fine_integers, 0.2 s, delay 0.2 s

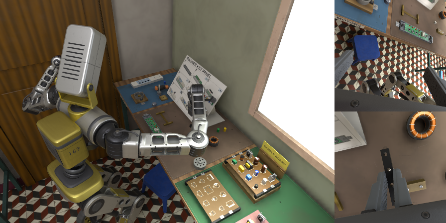R 504 -268 114, 6 -7 -100, -34 -94 4, 11. L 264 315 210, 48 -59 -65, -40 -81 43, 110. Base. Camera -252 -754 932, 56 52 -64, 68 -73 0
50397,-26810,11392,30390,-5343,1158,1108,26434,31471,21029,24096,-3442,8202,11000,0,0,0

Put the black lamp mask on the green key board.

47853,-19286,11231,31891,2011,1329,0,26428,31474,21032,24093,-3438,8205,11000,-1,-6,1
